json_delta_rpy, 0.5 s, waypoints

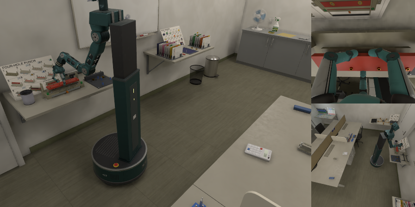R 551 11 80, -4 4 -100, -79 -62 0, 53, tips 0 -24 149, 21 12 150, -49 28 152. Base. Camera -908 1329 950, 32 -79 -52, -92 -39 2

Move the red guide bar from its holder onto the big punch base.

{"arm": {"position": {"x": -0.3, "y": 0.3, "z": -11.4}, "rotation": {"roll": 0.0, "pitch": 0.1, "yaw": 0.0}, "grip": 0.26, "thumb": {"thumb_x": -2.0, "thumb_y": 6.1, "thumb_z": -2.5}, "index": {"index_x": -28.0, "index_y": -2.0, "index_z": -13.0}, "middle": {"middle_x": 44.0, "middle_y": -21.0, "middle_z": -15.0}}}
